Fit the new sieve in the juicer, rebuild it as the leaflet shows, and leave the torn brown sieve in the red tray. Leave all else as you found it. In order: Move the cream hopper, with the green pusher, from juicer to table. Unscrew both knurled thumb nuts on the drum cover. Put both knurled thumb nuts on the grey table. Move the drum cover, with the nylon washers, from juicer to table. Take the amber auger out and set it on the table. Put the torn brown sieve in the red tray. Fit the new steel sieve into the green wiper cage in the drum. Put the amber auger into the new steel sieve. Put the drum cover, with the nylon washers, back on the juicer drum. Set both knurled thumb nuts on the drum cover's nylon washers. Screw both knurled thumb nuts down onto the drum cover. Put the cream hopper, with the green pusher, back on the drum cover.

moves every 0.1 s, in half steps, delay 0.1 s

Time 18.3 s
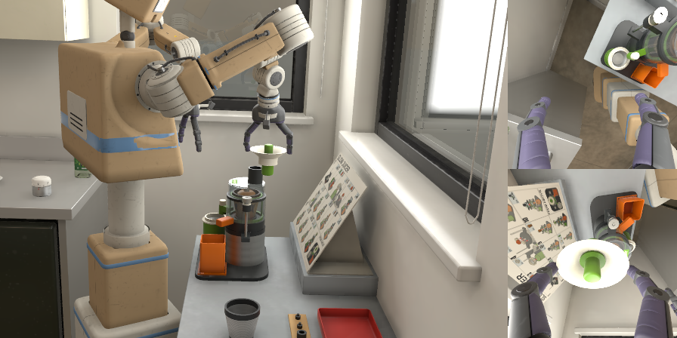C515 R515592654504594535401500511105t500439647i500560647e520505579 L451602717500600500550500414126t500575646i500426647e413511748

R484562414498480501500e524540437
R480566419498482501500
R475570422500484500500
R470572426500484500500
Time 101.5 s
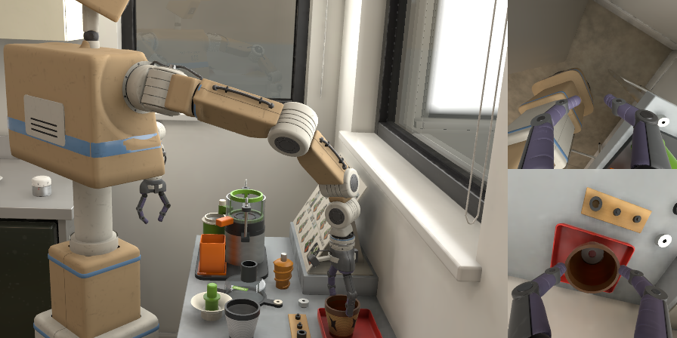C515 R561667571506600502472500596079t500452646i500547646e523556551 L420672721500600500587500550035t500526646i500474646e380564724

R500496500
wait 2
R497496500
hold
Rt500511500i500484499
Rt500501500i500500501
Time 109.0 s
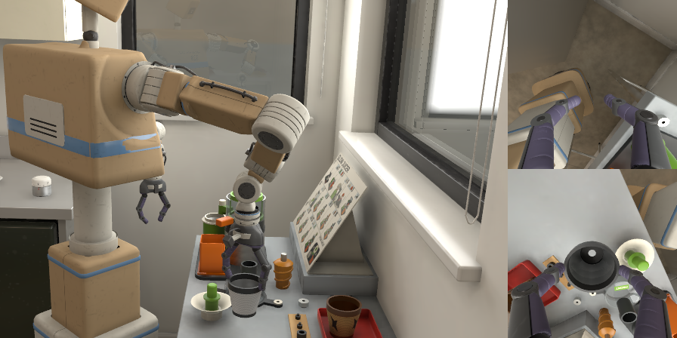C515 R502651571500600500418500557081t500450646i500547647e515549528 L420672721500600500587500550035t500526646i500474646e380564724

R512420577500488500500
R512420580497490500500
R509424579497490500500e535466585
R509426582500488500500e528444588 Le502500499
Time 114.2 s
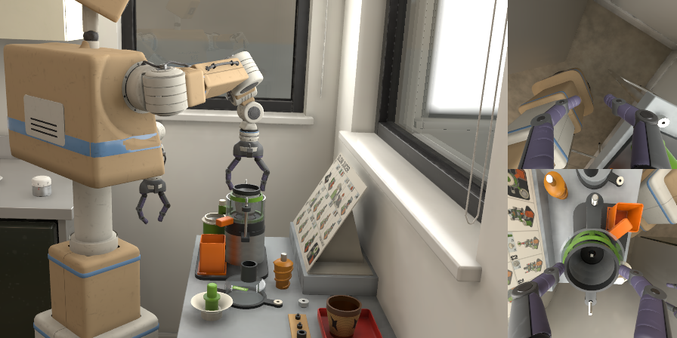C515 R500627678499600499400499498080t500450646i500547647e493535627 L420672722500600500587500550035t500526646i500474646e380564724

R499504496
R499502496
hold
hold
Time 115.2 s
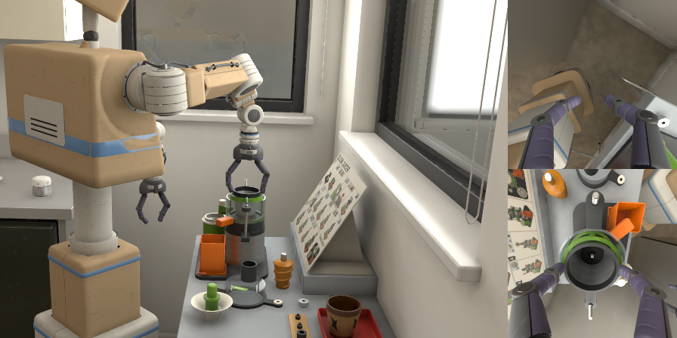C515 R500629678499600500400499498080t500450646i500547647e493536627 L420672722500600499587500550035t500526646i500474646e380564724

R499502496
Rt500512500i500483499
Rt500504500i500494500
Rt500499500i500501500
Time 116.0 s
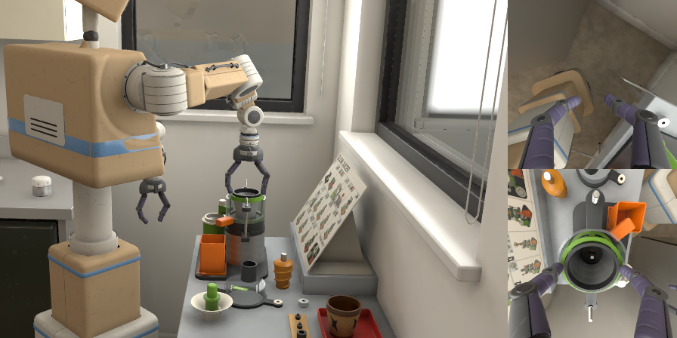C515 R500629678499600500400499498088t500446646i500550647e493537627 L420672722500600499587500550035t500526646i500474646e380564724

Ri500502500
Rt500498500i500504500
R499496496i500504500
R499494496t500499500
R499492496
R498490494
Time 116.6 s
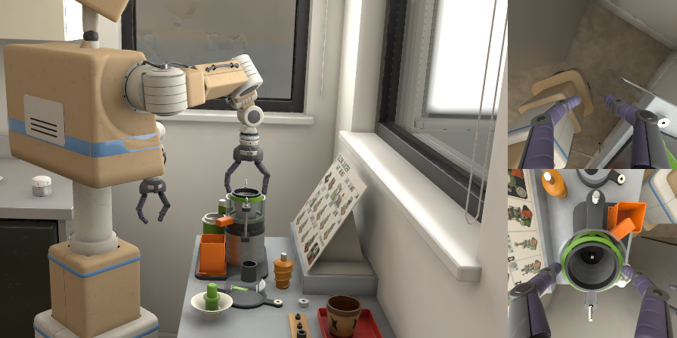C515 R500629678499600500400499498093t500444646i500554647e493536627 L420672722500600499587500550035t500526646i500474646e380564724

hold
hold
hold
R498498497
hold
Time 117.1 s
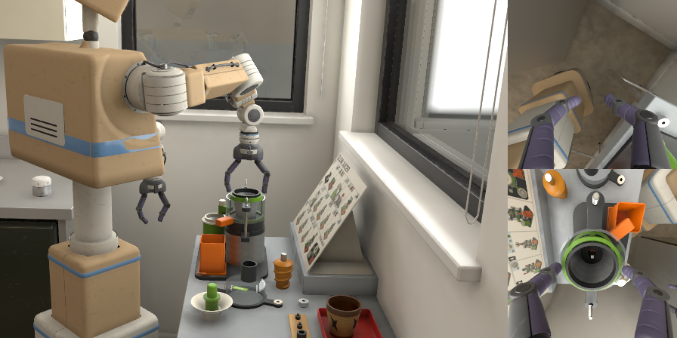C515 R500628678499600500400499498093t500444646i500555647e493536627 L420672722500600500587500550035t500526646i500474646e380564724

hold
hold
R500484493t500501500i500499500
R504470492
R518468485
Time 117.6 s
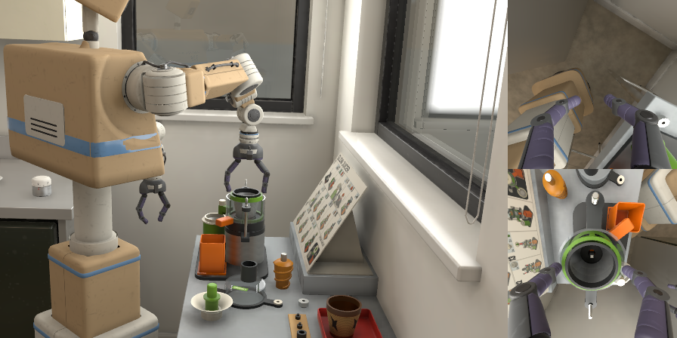C515 R500627678499600500400499498093t500445646i500554647e493535627 L420672722500600499587500550035t500526646i500474646e380564724

R537472472t500506500i500494500
R552478459t500512500i500488500
R564484448i500488500
R567496438t500507500i500488500
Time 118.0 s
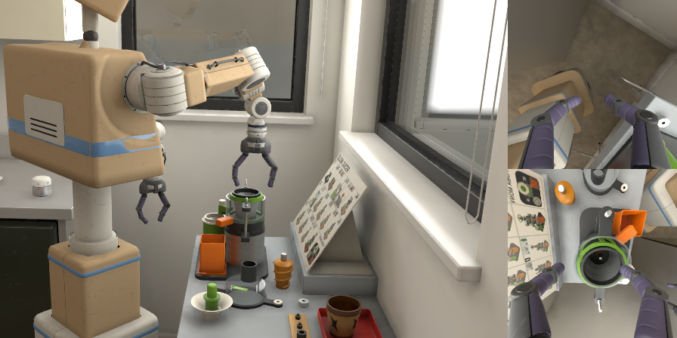C515 R510621672499600500400499498076t500454646i500546647e502530620 L420672722500600499587500550035t500526646i500474646e380564724

R564506435t500504500i500488500
R558516430t500504500i500488500
R550524426t500507500i500488500
R542536427500498497500t500511500i500489500
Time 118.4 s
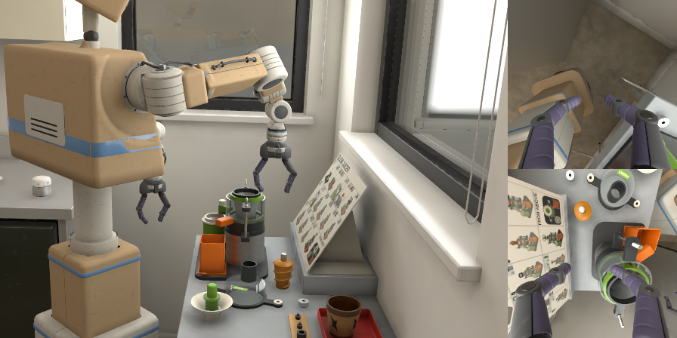C515 R523624658499600500400499498056t500460646i500532647e512530608 L420672721500600500587500550035t500526646i500474646e380564724

R533548428t500512500i500495500
R519558433t500512500i500496500
R508564438t500503499i500493498e521550461
R500568451t500504500i500498500e517556471
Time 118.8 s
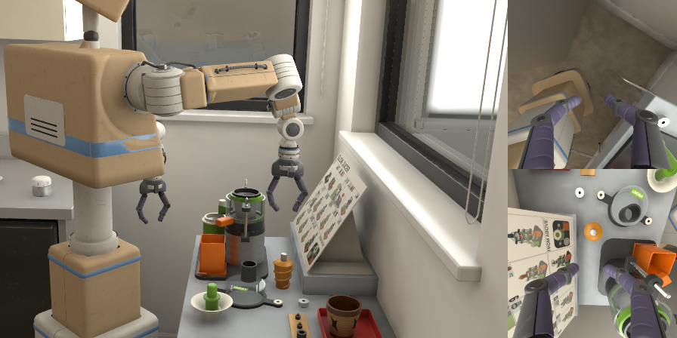C515 R530634645500600500400500497036t500473646i500525647e518534600 L420672721500600500587500550035t500526646i500474646e380564724

R497572461t500504499i500494499
R494568470t500502501i500502501
R493552483
R494538492
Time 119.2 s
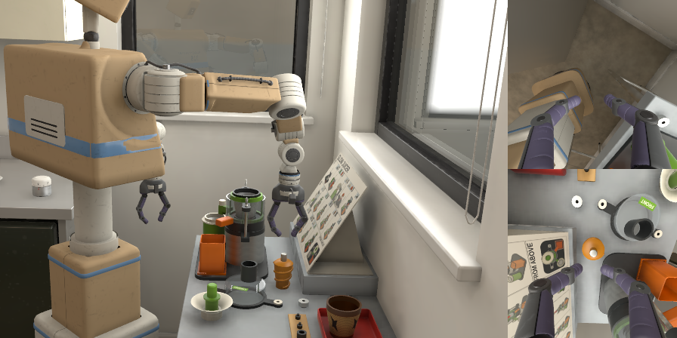C515 R530649637499600500400499497026t500477646i500520646e521545594 L420672721500600500587500550035t500526646i500474646e380564724

R498522497
R496508498
hold
hold
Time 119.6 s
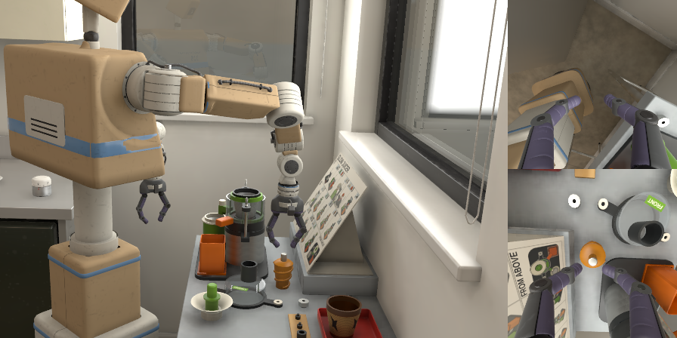C515 R529656636500600500400500497030t500476647i500523647e520550595 L420672721500600500587500550035t500526646i500474646e380564724

hold
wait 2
R498496501
R497496502
hold
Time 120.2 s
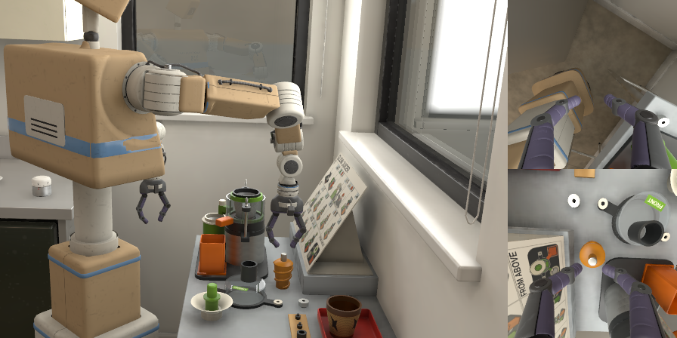C515 R529656636500600500400500497030t500476647i500523647e520550595 L420672721500600500587500550035t500526646i500474646e380564724

hold
R499496498
hold
hold
hold
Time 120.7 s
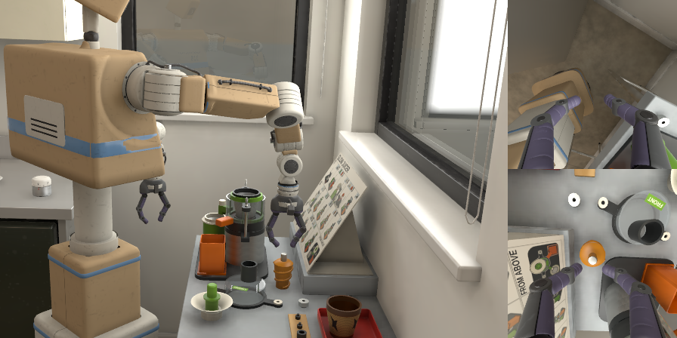C515 R529655636500600500400500497030t500476647i500523647e520550595 L420672721500600500587500550035t500526646i500474646e380564724

hold
R498510497t500504499i500496499
R497522495t500509497i500489497
R498530497t500505499i500495499
R498530497t500498501i500502501
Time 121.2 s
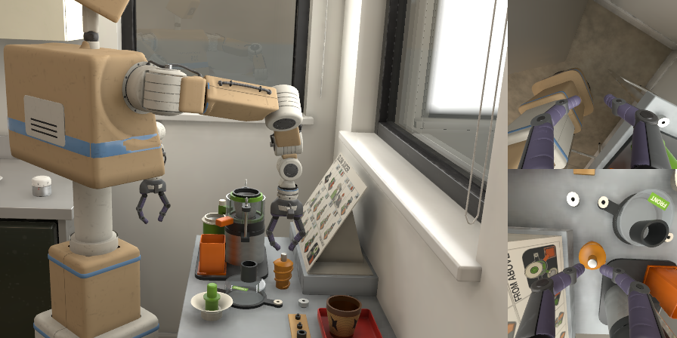C515 R529659636500600500400500497018t500482645i500517645e519551595 L420672721500600500587500550035t500526646i500474646e380564724

R496522498
R497514500
R499506498t500499500
R498500497
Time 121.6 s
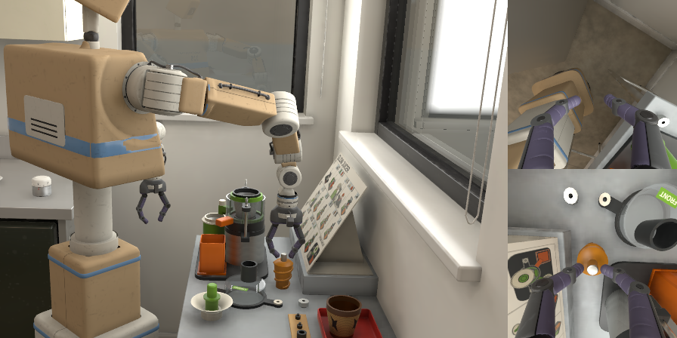C515 R529664636500600500400500497025t500479646i500520646e518556597 L420672721500600500587500550035t500526646i500474646e380564724

hold
Rt500506500i500494500
Rt500502499i500497499
Rt500507498i500490497
Rt500505500i500496500
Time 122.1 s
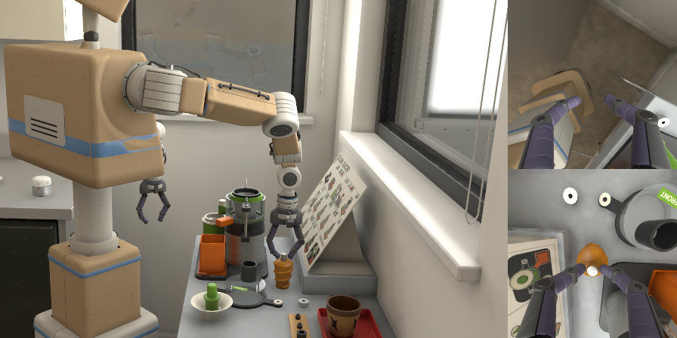C515 R529664636500600500400500497019t500482646i500517646e518556597 L420672721500600500587500550035t500526646i500474646e380564724

Rt500503501i500500501
Rt500502499i500494498
Rt500508496i500484493
Rt500513493i500477489
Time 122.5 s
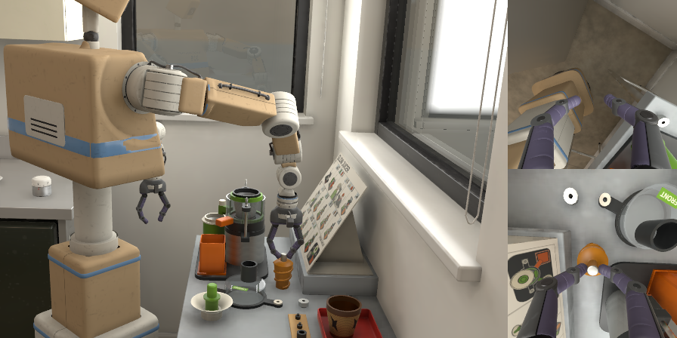C515 R529664636500600500400500497015t500484646i500516646e518556597 L420672721500600500587500550035t500526646i500474646e380564724

Ri500479490
Rt500514494i500478490
hold
hold
R499484498
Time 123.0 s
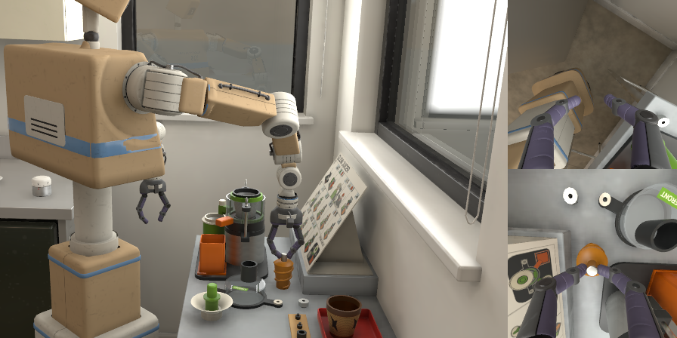C515 R529664636500600500400500497012t500485645i500514645e518556597 L420672721500600500587500550035t500526646i500474646e380564724

R499472498
R497458500
R494442502
R492420506
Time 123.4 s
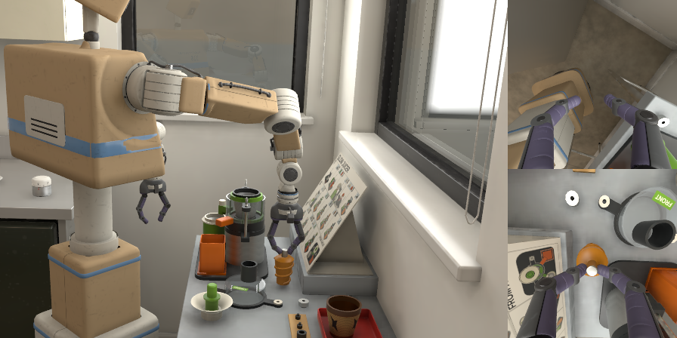C515 R529658636500600500400500497012t500485645i500514645e520550595 L420672721500600500587500550035t500526646i500474646e380564724

R491404509
R488396514e504432502
R484392519
R480392524
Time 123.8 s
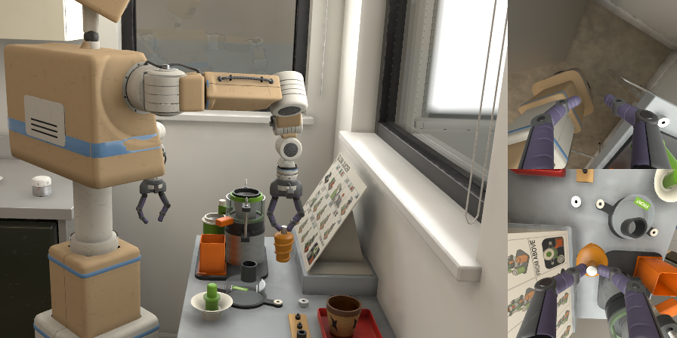C515 R528641638500600501400500497012t500485645i500514645e521540593 L420672721500600500587500550035t500526646i500474646e380564724

R475396527
R471402532
R470402541
R465408547e465444544
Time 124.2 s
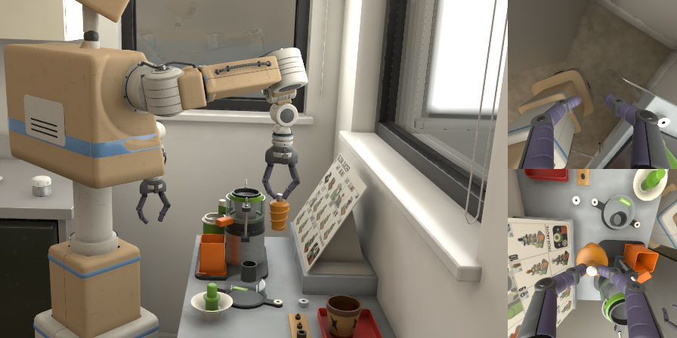C515 R524619644500600500400500497012t500485645i500513645e519527594 L420672721500600500587500550035t500526646i500474646e380564724

R459416553e455444554
R452426563e446454562
R447444571e436464572
R445468578e430484578
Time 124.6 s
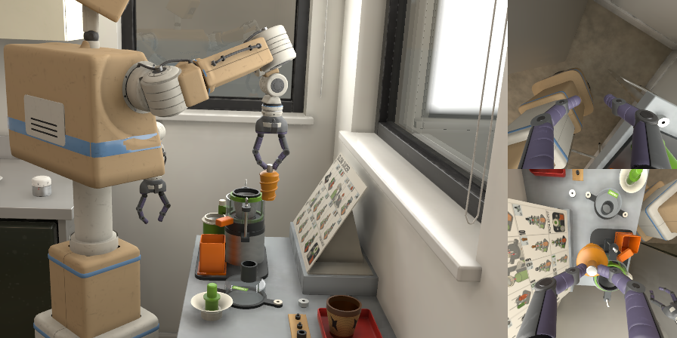C515 R515601656500600500400500497012t500485645i500513645e511515604 L420672721500600500587500550035t500526646i500474646e380564724

R441490580e428508582
R447516571500502500500e434530576
R455534558
R474548533
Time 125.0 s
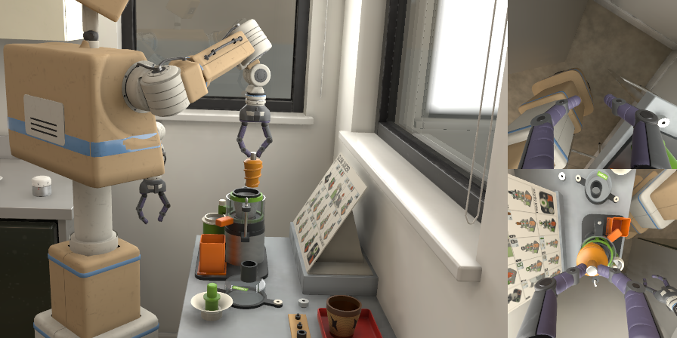C515 R503599674500600499400500497012t500485645i500513645e496515620 L420672722500600500587500550035t500526646i500474646e380564724

R490552510
R498550497
R500542493
R501528494
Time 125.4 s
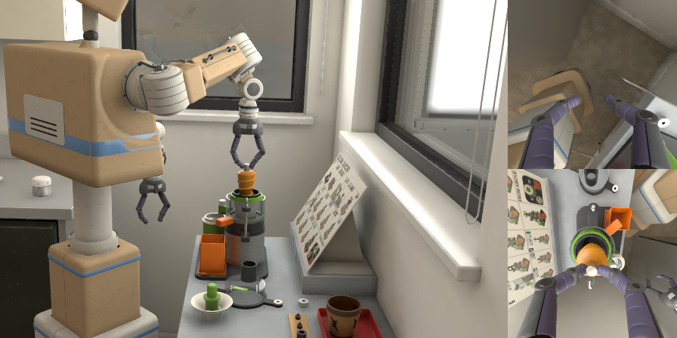C515 R500610679500600499400500498012t500485645i500513645e492524626 L420672722500600500587500550035t500526646i500474646e380564724

R499514496
R498506497
hold
hold
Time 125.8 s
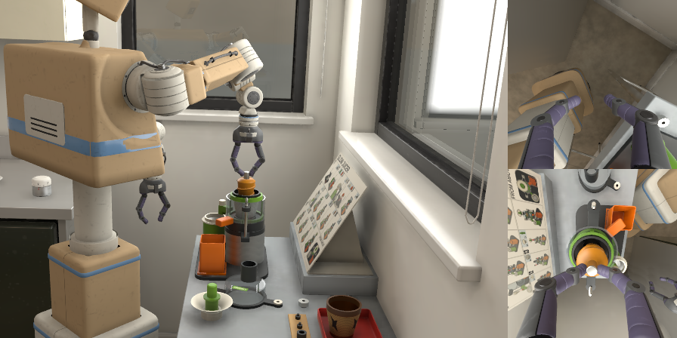C515 R500615679500600500400500498012t500485645i500513645e493527626 L420672722500600500587500550035t500526646i500474646e380564724

hold
hold
R498496494
R499496491
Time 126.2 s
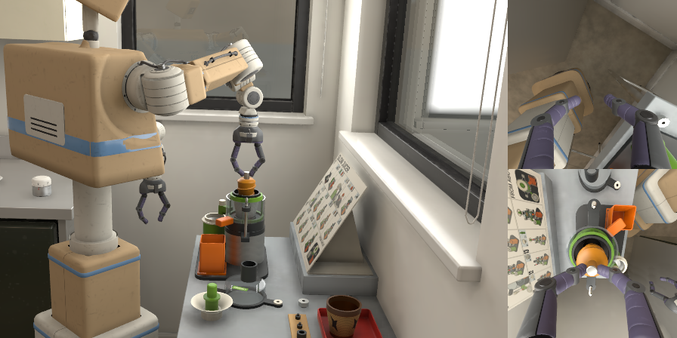C515 R500615679500600500400500498012t500485645i500513645e493527626 L420672722500600500587500550035t500526646i500474646e380564724

R500496490
hold
hold
hold
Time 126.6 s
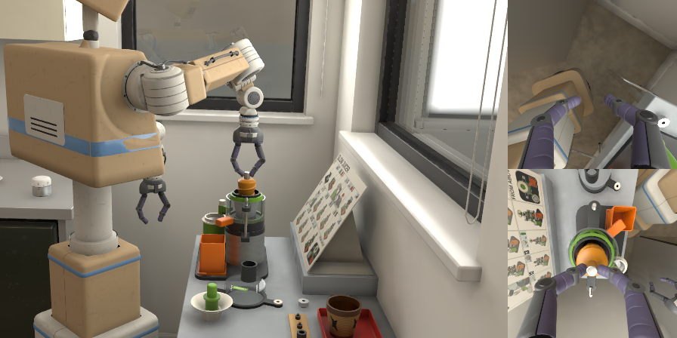C515 R500615678500600500400500498012t500485645i500513645e494527626 L420672722500600499587500550035t500526646i500474646e380564724

hold
hold
hold
R499500496
R498504497502500499500
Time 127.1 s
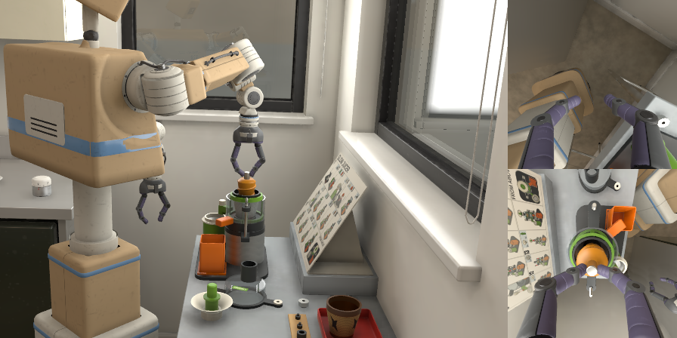C515 R500615678500600500400500498012t500485645i500513645e493527626 L420672722500600499587500550035t500526646i500474646e380564724

R497506495
R497508495
R498508494
R499508496
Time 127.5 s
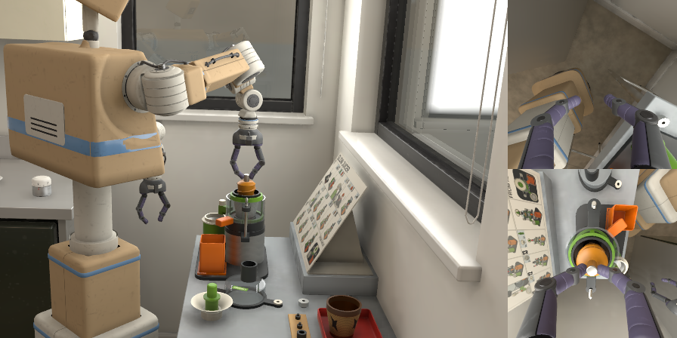C515 R500618678500600500400500498012t500485645i500513645e494528626 L420672722500600500587500550035t500526646i500474646e380564724

R499508496
R499508496
R499506496
R498506494
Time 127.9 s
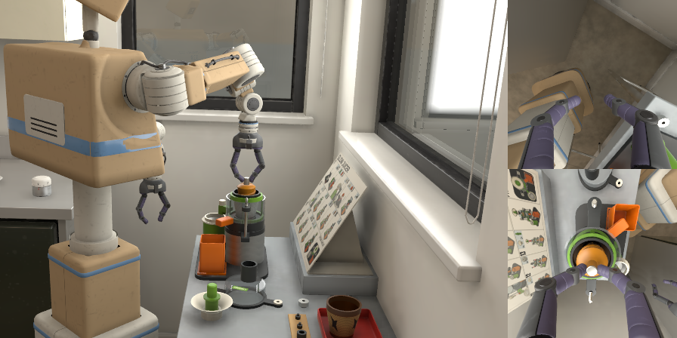C515 R500620678500600500400500498012t500485645i500513645e494530626 L420672722500600499587500550035t500526646i500474646e380564724

R498508494
R498508494
R498506497
R499506496
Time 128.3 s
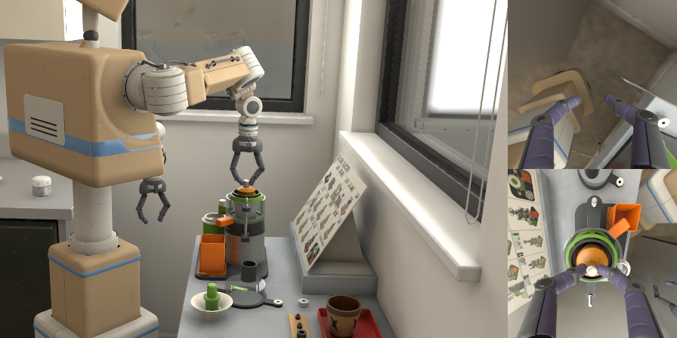C515 R500623678500600500400500498012t500485645i500513645e494531626 L420672722500600500587500550035t500526646i500474646e380564724

R499508496
R499508496
R498506494
R498504494
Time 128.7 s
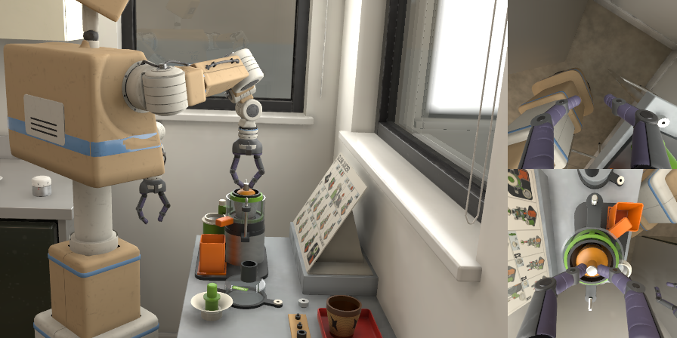C515 R500625678500600500400500498012t500485645i500513645e494533627 L420672722500600499587500550035t500526646i500474646e380564724

R499502496
R499496496
hold
hold
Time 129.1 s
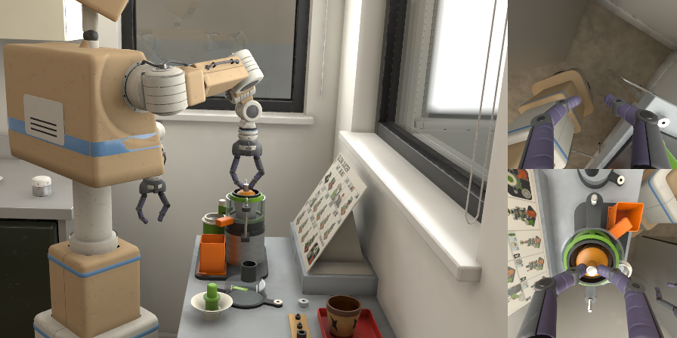C515 R500625678500600500400500498012t500485645i500513645e494533627 L420672722500600499587500550035t500526646i500474646e380564724

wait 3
Rt500513495i500482492
Rt500505498i500492497
Rt500499500i500501500
Rt500497500i500503500
Rt500497500i500503500
hold
Ri500502500
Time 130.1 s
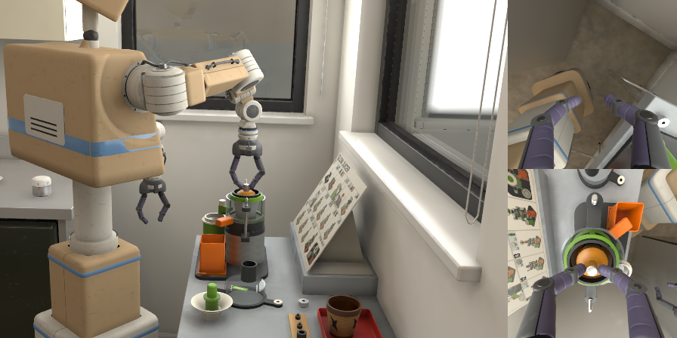C515 R500625678500600500400500498020t500481645i500517646e494533627 L420672722500600499587500550035t500526646i500474646e380564724

Rt500499500i500503500
Rt500498501i500503501
hold
R498496494
R498482494i500501500
R498464494t500497500i500503500
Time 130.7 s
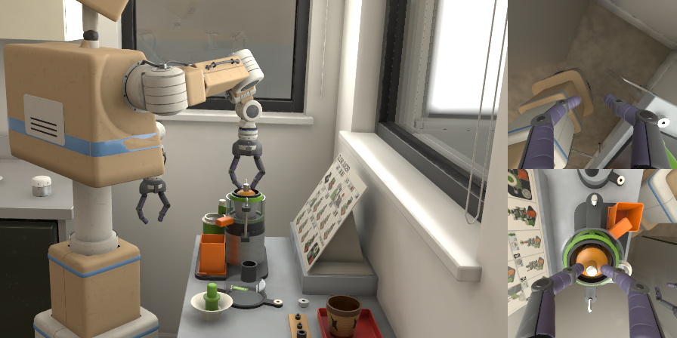C515 R500625678500600500400500498025t500479646i500520647e494533627 L420672722500600499587500550035t500526646i500474646e380564724

R502458482500492500500t500485500i500515500
R507462465500484500500t500484500i500516500
R517474437500472500500
R524484410498460501500
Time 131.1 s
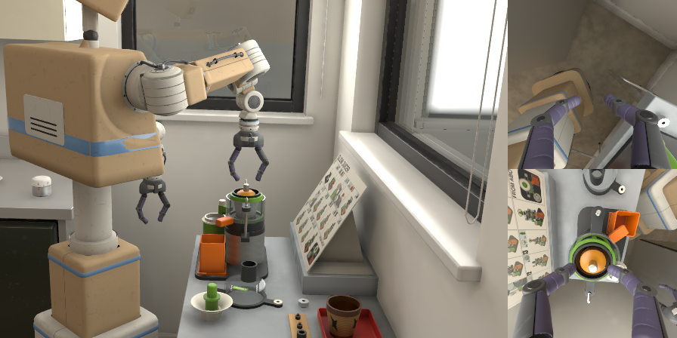C515 R501617673501600501401501489052t500465646i500533647e497527623 L420672722500600499587500550035t500526646i500474646e380564724

R527498396498454501500
R527510393498454501500
R526524394498454501500
R525536400498454501500
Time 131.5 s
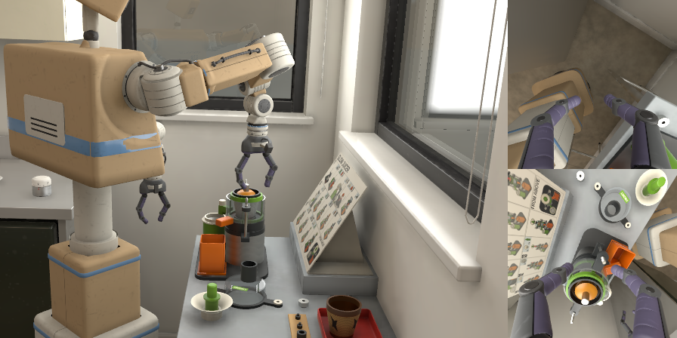C515 R508618652500600501410501457058t500463646i500537647e512521606 L420672721500600500587500550035t500526646i500474646e380564724

R522548406498456501500e541530432
R521556412500456500500e538548432
R520566417500456500500e531556437
R519576423499456498500e524564447
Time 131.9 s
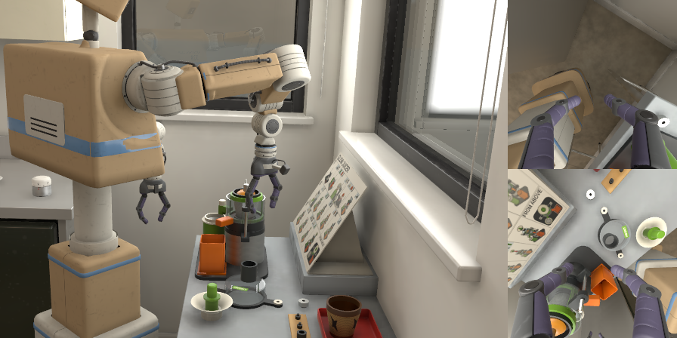C515 R513630632500600501429500429058t500463646i500537647e521527590 L420672721500600500587500550035t500526646i500474646e380564724

R516584435499458498500e517576454 Le505498497
R513590445500458500500e509580464
R510586459500464500500e502572474
R506572474500470500500e498554490
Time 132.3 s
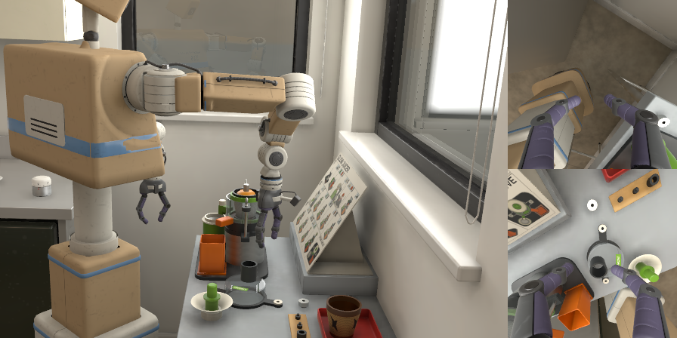C515 R517649619499600500455500411058t500462646i500537647e525542579 L420672721500600500587500550035t500526646i500474646e380564724

R501554484500482497500
R497532492500492497500
R497512500
hold
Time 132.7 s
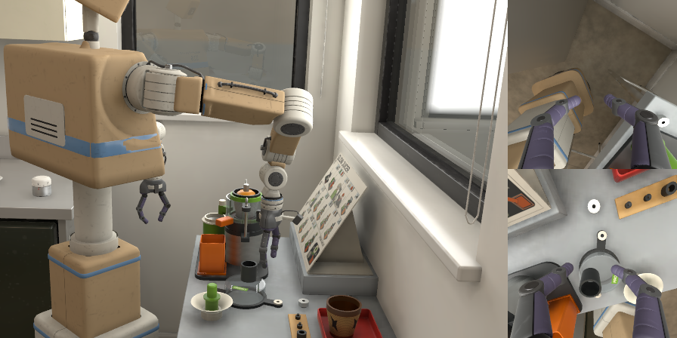C515 R518659616500600500465500406058t500462646i500537647e525551577 L420672721500600500587500550035t500526646i500474646e380564724

hold
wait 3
R497496502
hold
hold
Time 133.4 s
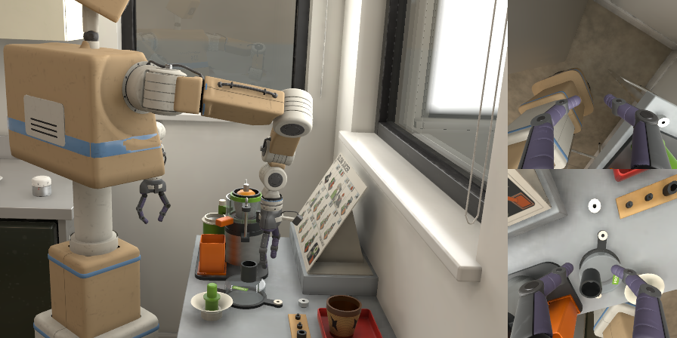C515 R518660616500600500465500406058t500462646i500537647e525551578 L420672721500600500587500550035t500526646i500474646e380564724

hold
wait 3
R486498505t500503500i500496500
R472500510t500508499i500489499
R457504515t500504499i500495499
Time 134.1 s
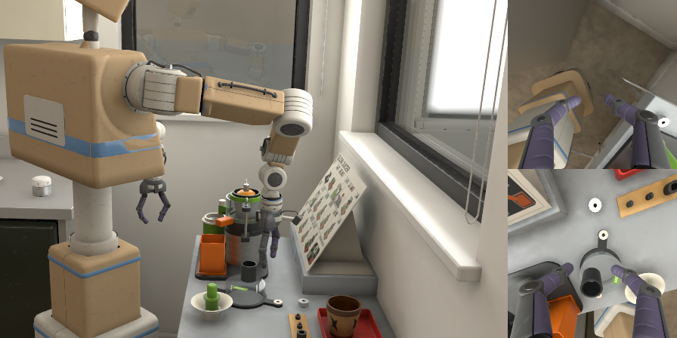C515 R516660617500600500465500406054t500464646i500535647e524552579 L420672721500600500587500550035t500526646i500474646e380564724

R447506518500502500500t500499500i500502500
R451510517
R459516512
R477522506
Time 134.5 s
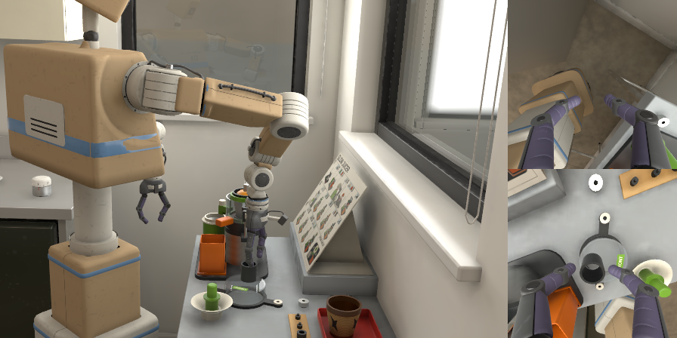C515 R507662621500600500464500407051t500466646i500533646e523555584 L420672721500600500587500550035t500526646i500474646e380564724

R491526501
R497520500
R499514498
hold
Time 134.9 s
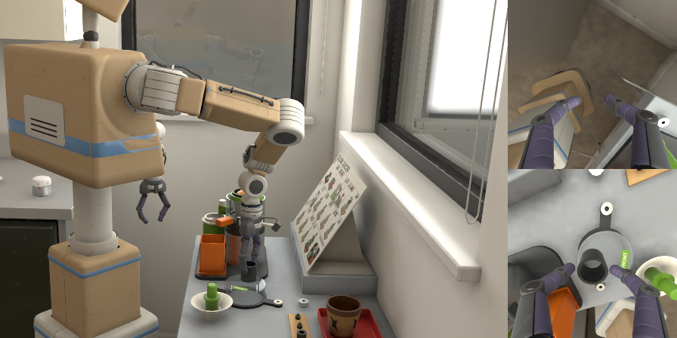C515 R504667622500600500464500407053t500465646i500535646e521559586 L420672721500600500587500550035t500526646i500474646e380564724

hold
hold
Rt500511500i500489500
Rt500504499i500495499
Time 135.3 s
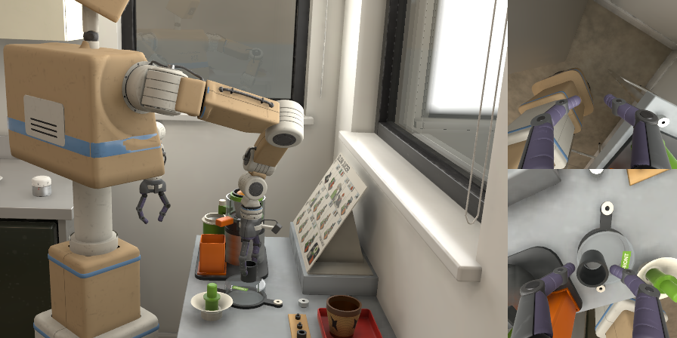C515 R504668622500600500464500407052t500465646i500534646e521560586 L420672721500600500587500550035t500526646i500474646e380564724

Rt500503500i500497500
Rt500504499i500495499
Rt500510498i500487497
Rt500515496i500479494
Rt500515496i500478494
Rt500515496
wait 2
